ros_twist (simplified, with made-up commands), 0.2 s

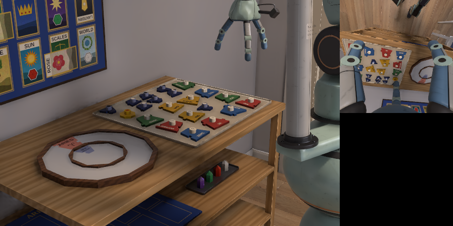R 345 21 301, 0 0 -100, 0 100 0, 142, tips 0 -82 147, 71 41 147, -71 41 147. Base. Camera -817 1003 707, 79 -49 -37, -53 -85 -1

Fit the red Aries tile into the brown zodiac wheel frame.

twist: {linear: {x: 0.000, y: 0.000, z: 0.000}, angular: {x: 0.00, y: 0.00, z: 0.00}}
gripper: {position: 0.142}
thumb: {thumb_x: 0.000, thumb_y: 0.000, thumb_z: 0.000}
index: {index_x: 0.000, index_y: 0.000, index_z: 0.000}
middle: {middle_x: 0.000, middle_y: 0.000, middle_z: 0.000}
cmd_vel: {linear: {x: 0.186, y: 0.033}, angular: {z: 0.58}}
